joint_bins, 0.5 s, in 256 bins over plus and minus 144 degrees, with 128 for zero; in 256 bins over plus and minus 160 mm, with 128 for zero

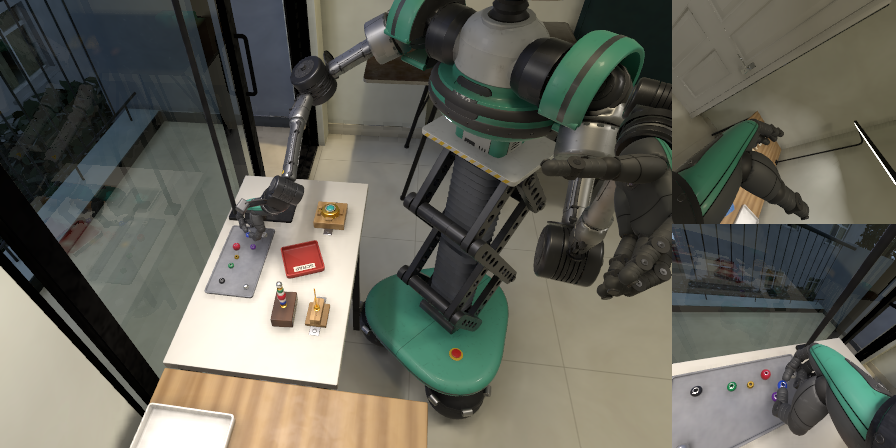R joints 56 39 -79 84 27 -92 144, 537 -277 53, 30 2 -95, 3 -100 -1, 3, tips 18 34 106, 19 59 107, 7 43 69, -9 41 61, -21 41 55. L joints 44 23 24 129 15 -94 105, 477 416 612, 95 -30 6, -30 -90 31, 96, tips 15 12 123, 21 -106 124, 4 -106 125, -13 -107 122, -28 -104 102. Torso joints 349. Camera 821 504 912, -41 -56 -72, -78 62 -4

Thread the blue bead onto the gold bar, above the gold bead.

130 117 127 129 127 120 130 1 128 128 128 128 128 128 128 128 128 128 128 128 128 128 128 128 128 128 128 128 128 128 255 128 128 128 128 128 128 128 128 128 128 128 128 128 128 128 128
